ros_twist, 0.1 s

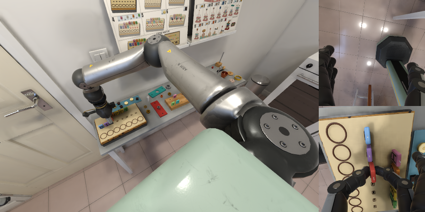R 575 -42 86, 6 -1 -100, 99 -12 6, 1, tips 0 -9 144, 23 78 145, 0 9 145, -23 87 141. L 368 366 260, 0 0 -100, 0 -100 0, 126, tips 0 76 145, 23 -74 147, 0 -74 147, -23 -74 147. Base. Head -37 51. Camera 116 -45 661, 50 -39 -77, -61 -80 0

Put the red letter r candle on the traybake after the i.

right_twist: {linear: {x: -0.001, y: 0.004, z: -0.039}, angular: {x: 0.00, y: 0.00, z: 0.00}}
right_gripper: {position: 0.000}
right_thumb: {thumb_x: 0.000, thumb_y: -0.036, thumb_z: 0.032}
right_index: {index_x: 0.000, index_y: 0.000, index_z: 0.000}
right_middle: {middle_x: 0.000, middle_y: 0.040, middle_z: 0.040}
right_ring: {ring_x: 0.000, ring_y: 0.000, ring_z: 0.000}
left_twist: {linear: {x: 0.000, y: 0.000, z: 0.000}, angular: {x: 0.00, y: 0.00, z: 0.00}}
left_gripper: {position: 0.126}
left_thumb: {thumb_x: 0.000, thumb_y: 0.000, thumb_z: 0.000}
left_index: {index_x: 0.000, index_y: 0.000, index_z: 0.000}
left_middle: {middle_x: 0.000, middle_y: 0.000, middle_z: 0.000}
left_ring: {ring_x: 0.000, ring_y: 0.000, ring_z: 0.000}
cmd_vel: {linear: {x: 0.000, y: 0.000}, angular: {z: 0.00}}
head: {pan: 0.00, tilt: 0.00}
